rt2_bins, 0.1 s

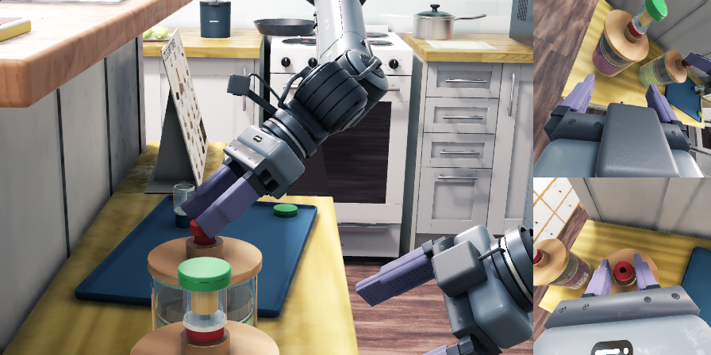R 417 42 205, 71 34 -61, 44 -90 0, 42. L 234 281 183, 79 -22 -57, 5 -91 41, 94. Base. Camera 320 908 516, 3 -96 -29, -100 -3 1

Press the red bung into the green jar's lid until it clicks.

0 127 127 130 128 128 128 126 128 128 128 128 128 128 0 128 128 128
